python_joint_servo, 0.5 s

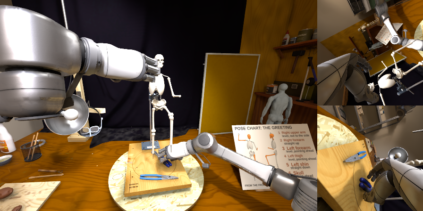R joints 61 46 -55 78 -64 43 87, 719 -45 92, 55 32 -77, -26 94 21, 42, tips 14 21 134, 25 80 135, 7 80 135, -11 80 131. L joints 103 74 -56 138 54 -54 -5, 544 65 524, 98 -3 -18, 3 100 -1, 74, tips 11 -6 134, 25 -95 136, 7 -97 136, -12 -96 132. Torso joints 555. Base. Head 0 15. Camera 149 0 542, 96 0 -26, 0 -100 0
right.servo_j([1.065, 0.805, -0.961, 1.364, -1.125, 0.748, 1.511])
right.gripper.move(0.042)
right.move_thumb(0.014, 0.021, 0.134)
right.move_index(0.025, 0.080, 0.135)
right.move_middle(0.007, 0.080, 0.135)
right.move_ring(-0.011, 0.080, 0.131)
left.servo_j([1.803, 1.286, -0.981, 2.406, 0.934, -0.947, -0.092])
left.gripper.move(0.074)
left.move_thumb(0.011, -0.006, 0.134)
left.move_index(0.025, -0.095, 0.136)
left.move_middle(0.007, -0.097, 0.136)
left.move_ring(-0.012, -0.096, 0.132)
torso.move(0.555)
base.move(0.000, 0.000, 0.000)
head.move(-0.001, 0.262)

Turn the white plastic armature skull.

right.servo_j([1.072, 0.874, -0.996, 1.501, -1.270, 0.611, 1.586])
left.gripper.move(0.075)
left.move_index(0.025, -0.096, 0.136)
